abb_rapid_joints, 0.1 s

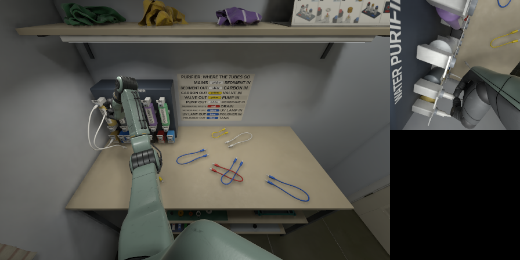R joints 42 60 69 34 -101 146, 769 -407 343, 97 17 -20, -21 3 -98, 0, tips 19 48 128, 25 66 131, 8 54 77, -13 51 69. Torso joints 572. Base. Head -63 43. Camera 63 -65 759, 33 -66 -68, -89 -45 0
MoveAbsJ [41.6,60.2,69.2,33.7,-100.7,146.1], vmax, fine, tool0;
g_MoveTo 0.0;
Set_thumb [18.6,47.9,128.0];
Set_index [24.7,65.6,130.9];
Set_middle [8.4,53.6,77.3];
Set_ring [-13.4,51.3,68.5];
Set_torso [572.5];
Set_base [0.0,0.0,0.0];
Set_head [-63.5,42.9];

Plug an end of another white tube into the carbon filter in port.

MoveAbsJ [42.3,62.5,63.8,33.5,-98.1,144.0], vmax, fine, tool0;
Set_thumb [26.1,71.9,111.4];
Set_index [30.7,38.3,111.5];
Set_middle [8.3,53.6,76.9];
Set_head [-63.3,42.9];
